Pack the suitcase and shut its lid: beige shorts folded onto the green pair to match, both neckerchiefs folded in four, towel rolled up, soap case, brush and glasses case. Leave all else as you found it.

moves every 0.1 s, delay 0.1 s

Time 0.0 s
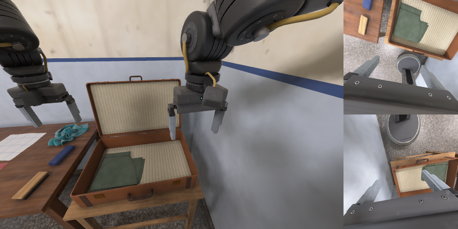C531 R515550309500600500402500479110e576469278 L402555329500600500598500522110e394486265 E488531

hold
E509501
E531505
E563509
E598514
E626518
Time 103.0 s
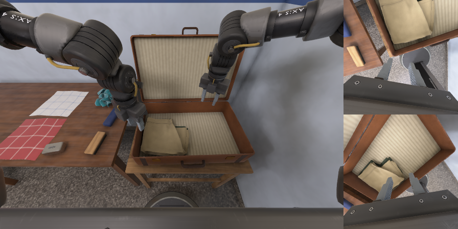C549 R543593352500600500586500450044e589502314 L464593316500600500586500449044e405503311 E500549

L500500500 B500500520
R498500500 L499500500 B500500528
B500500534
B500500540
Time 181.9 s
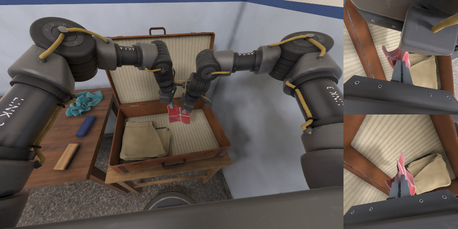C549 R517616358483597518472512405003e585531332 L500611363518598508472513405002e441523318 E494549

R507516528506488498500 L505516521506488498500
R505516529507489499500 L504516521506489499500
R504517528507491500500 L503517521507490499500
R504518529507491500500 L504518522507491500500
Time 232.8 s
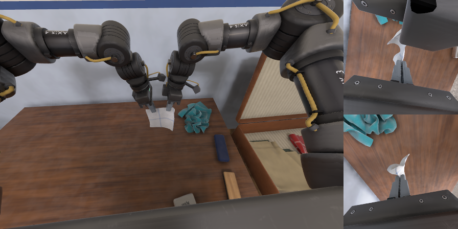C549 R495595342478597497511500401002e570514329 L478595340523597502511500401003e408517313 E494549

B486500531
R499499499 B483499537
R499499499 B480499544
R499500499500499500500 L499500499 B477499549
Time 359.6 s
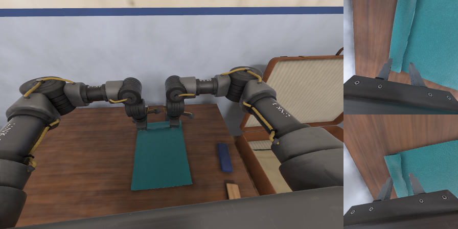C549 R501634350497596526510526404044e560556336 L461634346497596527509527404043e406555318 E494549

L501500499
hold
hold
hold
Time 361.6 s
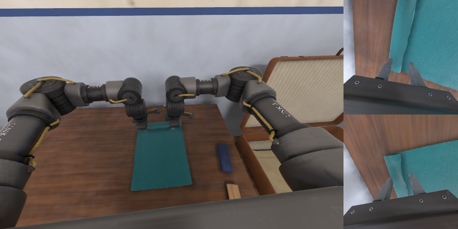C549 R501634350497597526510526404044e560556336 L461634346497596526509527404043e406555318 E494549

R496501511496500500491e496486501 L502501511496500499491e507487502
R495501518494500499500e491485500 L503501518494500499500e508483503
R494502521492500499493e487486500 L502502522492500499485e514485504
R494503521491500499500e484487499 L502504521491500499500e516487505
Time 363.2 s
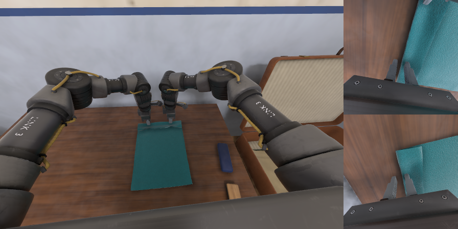C549 R497645364500600500511500401022e544551334 L462645361500600500510500401019e422551321 E494549

hold
hold
R500500498 L501500498
R500500496 L501500495
R500500493 L501500492
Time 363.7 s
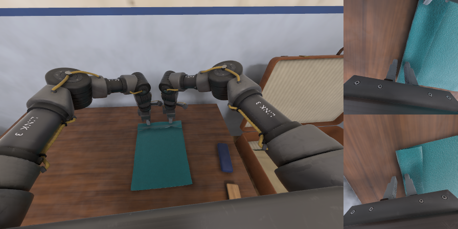C549 R497645364500600500511500401022e544551334 L462645360500600500510500401019e422551321 E494549

R501499490 L501499491
R501499489 L501499490
R501499490 L501499490
R501500490 L501500489
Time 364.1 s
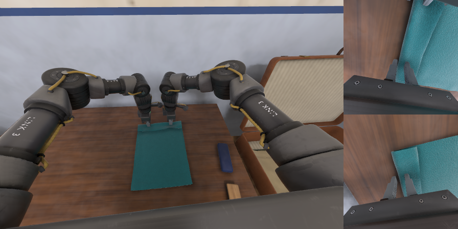C549 R497645361500600500511500401022e547551335 L463645357500600500510500401019e420551321 E494549

R501500490 L501500489
R501500489500500500497 L500500490
R501500489 L501499490
R502500490 L501500489
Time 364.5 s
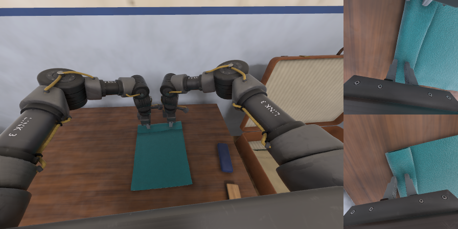C549 R497645357500600500511500401020e549551335 L463645353500600500510500401019e417551321 E494549

R501499490 L501500490
R501499491 L501500492
R501500494 L501500494
R501500497 L500500496
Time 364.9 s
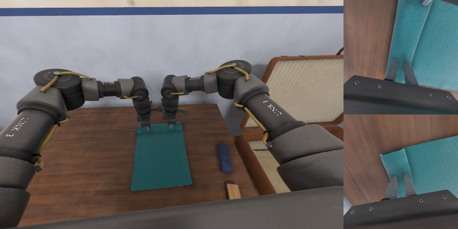C549 R498644353500600500511500401019e551551335 L463645349500600500510500401019e416551320 E494549

hold
hold
hold
R500502499 L500502499
R500504498 L501503498
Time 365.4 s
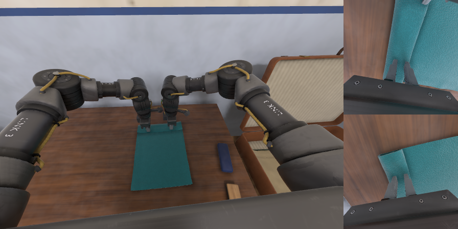C549 R498644352500600500511500401019e551551335 L463645348500600500510500401019e415551320 E494549

R500504496 L501503496
R500502495 L501501495
R501500493 L500500494
R501500493 L500500493
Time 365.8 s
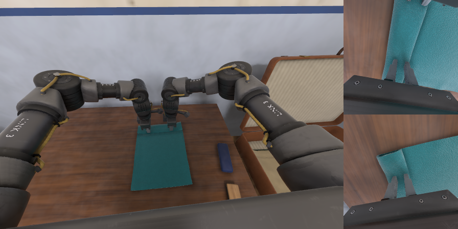C549 R498646350500600500511500401019e552552335 L464646346500600500511500401019e415552320 E494549

R501500492 L501500492
R501500492 L501500491
R501500490 L501500491
R501499490 L501500490
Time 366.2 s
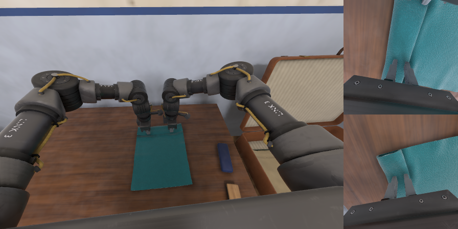C549 R499646347500600500511500401019e553552335 L464646343500600500510500401019e414552320 E494549

R501499489 L501500489e500497501
R501499489 L501499489
R501500488 L501499488
R501500487 L501500487
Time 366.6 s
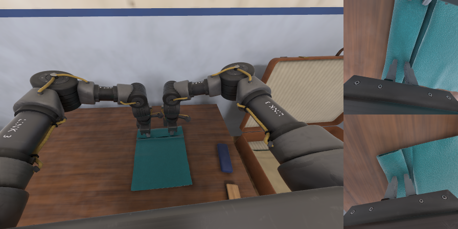C549 R499646343500600500511501401019e554553336 L464646339500600501510501401019e413552320 E494549

R501499487 L501500487
R502499486 L502499486
R502499488 L502499488
R501499491 L501499491
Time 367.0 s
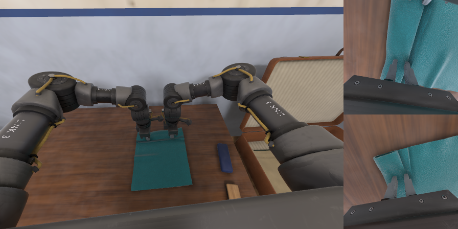C549 R500646337500600501511501401019e555553336 L465646334500600500510500401019e412552319 E494549

R500500495 L500499495
L500500498
hold
hold
hold
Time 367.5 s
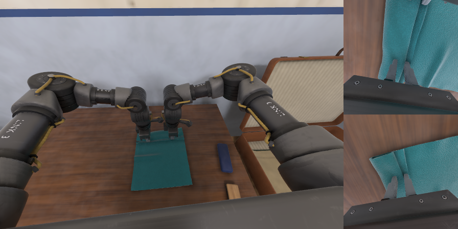C549 R500646336500600500511500401019e556553336 L465646332500600500510500401019e411553319 E494549

R500495501499499500503e498491501 L499495500499499500503
R501490502497499500507e499485501 L498490501498499500507e500486501
R501487506496498499500e498485500 L498488503496498500500e501482502
R500488510494498499504e496486500 L498489507494498500507e504482502
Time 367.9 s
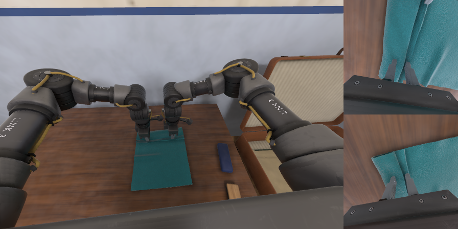C549 R500643336500600498512498401026e555550336 L465643332500600499512498401026e411550319 E494549

R499493515492498499500e492490500 L498493512492498499500
R498496520492498499503 L498495517491498498503
R498501520492498499500 L497501517491498499500
R498504518492498499500 L498505515492498499500
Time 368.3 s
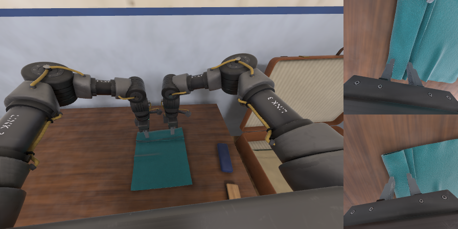C549 R499640343502599488515487402033e552546335 L464640337502599487514487402033e413546320 E494549

R499511512494499499500 L499511510494499499500
R499516506496499499500 L500516506496499499500
R500517502 L500516502
R500513501 L500513501
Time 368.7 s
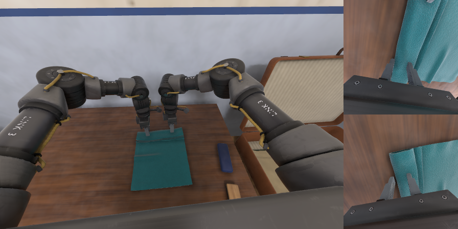C549 R499645347504598479516479404033e545550334 L463645341504598479516479404033e418549321 E494549

R500507500 L500507500
hold
hold
hold
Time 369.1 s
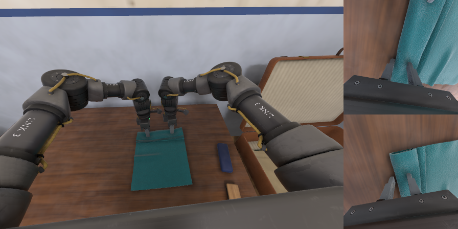C549 R499648347504598479516479404033e544552334 L463648342504598480516479404033e419552321 E494549

R500500498502500501491 L500500497502500501490
R501499495503500501487 L501499495503500501490
R501498495504500501500 L501499494504500501490
R501499496504500501487 L501499496504500500490
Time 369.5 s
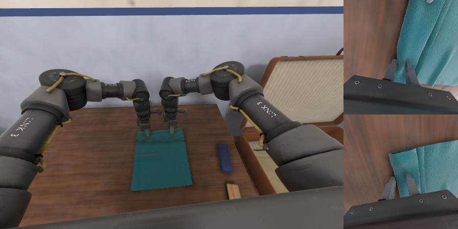C549 R499647346503598482516482403022e546552335 L464647340503598482516482403022e418551321 E494549

R500499497504500501500 L500500497504500500500
R500500498504500500496 L500500498504500501497
R500500498504501500500 L500500497504500501500
R501500498505500501497 L500500497505500501497
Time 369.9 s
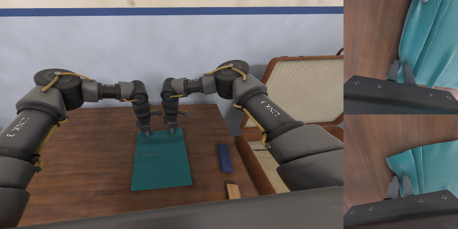C549 R499647345502599488517488402013e549551335 L464647339502599488516488402013e415551320 E494549

R501500499505500501500 L500500498504500500500
R501500499504500501496 L500501498504500501495
R500500499504500500500 L500501498504500501500
R500501499504500500500 L500502499504500501500
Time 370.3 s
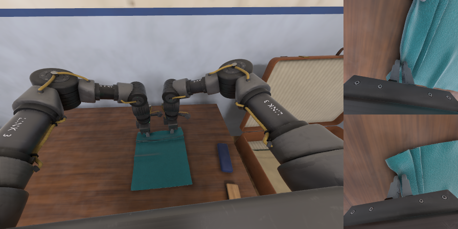C549 R499646345501600494516494402008e552550336 L464646339501600494516494401008e414550320 E494549

R500502499504500500500 L500502499504500500500
R500502499503500501500 L500502499504500501500
R500501499
R501501500501500500500 L500502500
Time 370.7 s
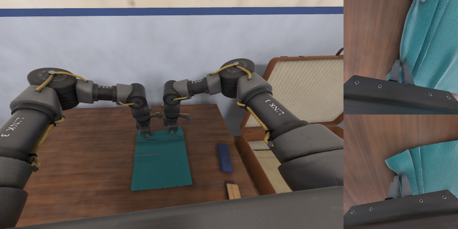C549 R499646344500600499516500401008e553550336 L464646338500600500516500401007e413550320 E494549

R501501501 L499502501
R500501501 L499501501
hold
hold
L500502501
